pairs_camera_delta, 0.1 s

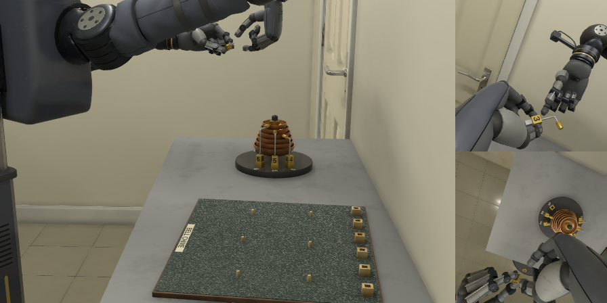R 40 -274 1616, -81 39 43, 48 87 12, 11, tips 15 28 124, 16 66 125, 6 43 74, -10 40 66, -21 39 60. L -3 -260 1642, 65 53 -55, -76 47 -44, 3, tips 17 -33 124, 17 -57 126, 6 -45 63, -10 -43 56, -22 -42 50. Base. Camera 491, 0 -96 -29

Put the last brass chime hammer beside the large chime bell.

R: position x=-3 y=+1 z=+1 rotation rx=-0.5 ry=+0.0 rz=+0.0 grip=-1 thumb thumb_x=+0 thumb_y=+0 thumb_z=+0 index index_x=+0 index_y=+0 index_z=+0 middle middle_x=+0 middle_y=+0 middle_z=+0 ring ring_x=+0 ring_y=+0 ring_z=+0 little little_x=+0 little_y=+0 little_z=+0 | L: position x=+0 y=+0 z=+0 rotation rx=-0.1 ry=+0.1 rz=+0.0 grip=-3 thumb thumb_x=+3 thumb_y=-14 thumb_z=-4 index index_x=+2 index_y=+15 index_z=-6 middle middle_x=+0 middle_y=+0 middle_z=+0 ring ring_x=+0 ring_y=+1 ring_z=+0 little little_x=+0 little_y=+0 little_z=+0 | base forward=+0 left=+0 turn_left=+0.0
